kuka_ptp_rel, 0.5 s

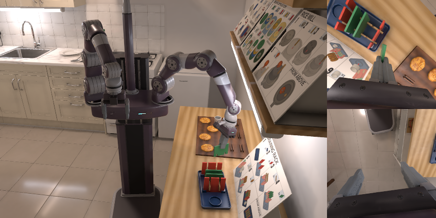R joints -28 7 5 114 0 54 28, 348 -37 389, 0 0 -100, 0 100 0, 94. L joints 57 32 33 84 14 39 39, 301 495 172, 6 -19 -98, -95 -30 -1, 5. Torso joints 832. Base. Camera 1459 144 998, -89 3 -46, 4 100 0

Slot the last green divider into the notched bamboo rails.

R: PTP_REL {A1 -0.08, A2 0.00, A3 -0.01, A4 -0.01, A5 -0.02, A6 0.02, A7 0.09}
L: PTP_REL {A1 -11.41, A2 3.31, A3 -1.77, A4 -3.80, A5 -2.44, A6 3.17, A7 -4.26}
L: GRIP(0.0)
